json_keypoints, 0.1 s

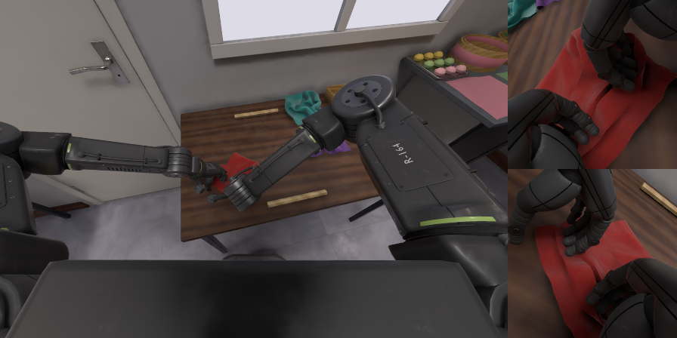R 356 57 784, -15 8 -99, 99 4 -15, 46, tips 13 10 105, 17 69 105, 3 68 105, -10 69 102, -23 71 92. L 400 138 784, -15 9 -98, -69 70 17, 47, tips 13 -9 105, 18 -69 105, 3 -68 105, -10 -69 102, -23 -71 92. Base. Head 0 58. Camera 123 1 1337, 53 0 -85, 0 -100 0
{"right": {"points": [373.6, 47.7, 902.8, 322.9, 56.3, 789.4, 388.5, 58.6, 779.6], "thumb": [12.8, 9.7, 104.5], "index": [17.4, 68.8, 105.3], "middle": [3.2, 68.4, 105.1], "ring": [-10.4, 69.3, 101.9], "little": [-22.8, 71.1, 92.1]}, "left": {"points": [417.9, 127.2, 902.2, 376.6, 161.0, 789.6, 422.9, 114.4, 778.4], "thumb": [12.9, -9.4, 104.6], "index": [17.5, -68.7, 105.2], "middle": [3.1, -68.5, 104.9], "ring": [-10.4, -69.0, 102.0], "little": [-22.7, -71.0, 91.8]}, "base": [0.0, 0.0, 0.000], "head": [0.002, 1.011]}

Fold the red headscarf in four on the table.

{"right": {"points": [360.6, 54.5, 902.2, 309.6, 63.1, 788.9, 375.5, 65.5, 779.0], "thumb": [13.0, 9.2, 104.6], "index": [17.4, 69.3, 105.3], "middle": [3.3, 68.5, 105.1], "ring": [-11.0, 68.5, 102.1], "little": [-22.8, 71.2, 92.1]}, "left": {"points": [405.1, 133.9, 901.5, 363.6, 167.8, 789.0, 409.7, 121.4, 777.7], "thumb": [13.0, -9.5, 104.6], "index": [17.4, -69.2, 105.3], "middle": [3.2, -68.7, 104.9], "ring": [-10.4, -69.1, 101.9], "little": [-22.8, -71.1, 91.8]}, "base": [0.1, 0.0, -0.001], "head": [0.003, 1.010]}
